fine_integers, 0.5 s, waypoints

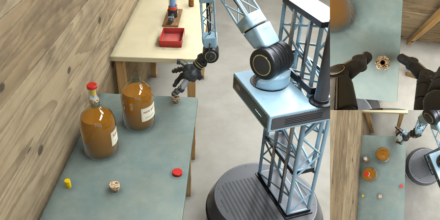R 356 -432 88, 60 -24 -77, -33 -94 3, 57, tips 0 -41 176, 30 125 157, 0 39 178, -30 125 157. Camera 864 1389 1254, -20 -80 -57, -96 26 -3
35608,-43159,8846,27856,-4635,10061,5665,0,-4134,17583,3034,12466,15699,0,3861,17830,-3035,12466,15700

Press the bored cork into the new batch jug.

35010,-43839,7132,27919,-5394,9355,5696,0,-4123,17591,3034,12546,15676,0,3920,17882,-3034,12546,15676
